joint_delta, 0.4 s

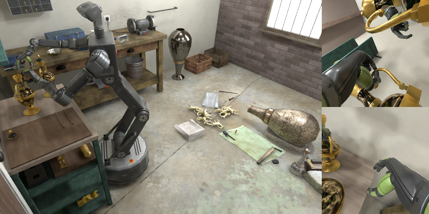R joints 64 43 -47 62 91 -61 -17, 645 -279 1018, 2 34 -94, 89 42 17, 65, tips 15 7 124, 24 86 125, 6 87 125, -10 40 67, -21 39 60. L joints 53 16 -83 82 -80 -53 83, 616 -57 1061, 100 -4 1, 3 63 -78, 0, tips 20 -34 107, 19 -53 106, 7 -43 70, -10 -40 63, -21 -39 57. Torso joints 470. Base. Camera -20 1547 1785, -19 -79 -58, -97 24 0

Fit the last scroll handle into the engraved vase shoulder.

R500499500498500500499501t500500500i500500500r500500500l500500500 L498498497489491498511500t499489494i502510495m500500495r500500496l500500497 B500500500
